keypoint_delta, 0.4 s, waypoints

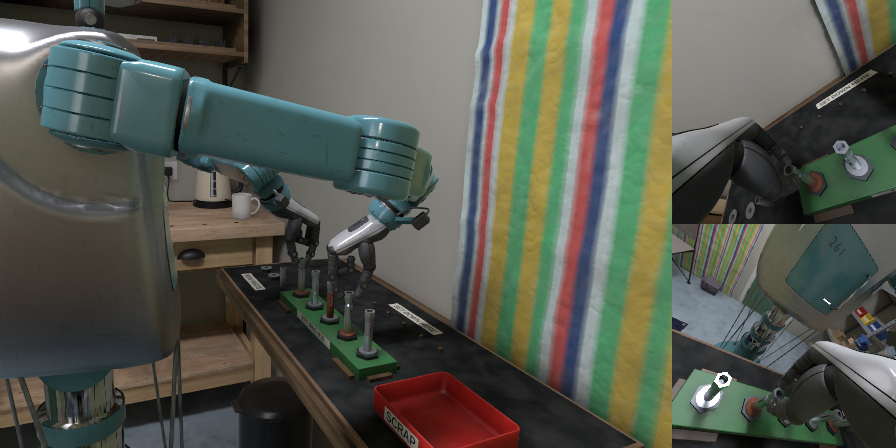R 34 303 847, 1 100 0, -100 1 -4, 8, tips 15 30 124, 16 61 126, 6 45 62. L -61 304 1051, 0 100 0, -75 0 -67, 8, tips 15 -30 124, 16 -61 126, 6 -45 63. Base. Camera 422, 1 21 98, 100 -4 0

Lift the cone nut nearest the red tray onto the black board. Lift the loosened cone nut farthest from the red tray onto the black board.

R501499501496501476504501522t500497500i499506500m500499509 L500500500487499519510500478t499503500i499495500m500502509 B500500500
